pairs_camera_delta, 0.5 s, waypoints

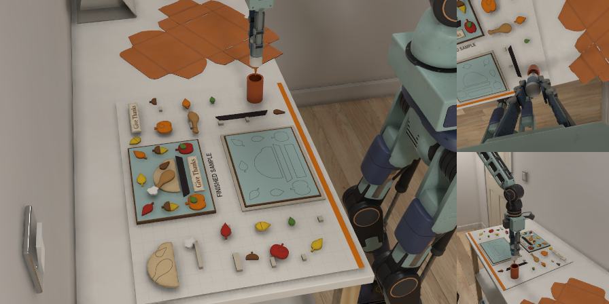R 69 -271 1579, 0 75 66, -19 -65 74, 30. Base. Camera 1018, -1 -75 -66

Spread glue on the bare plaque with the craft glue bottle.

position x=+41 y=+83 z=-77 rotation rx=-0.1 ry=+0.1 rz=-0.2 grip=-4 | base forward=+0 left=+0 turn_left=+0.0
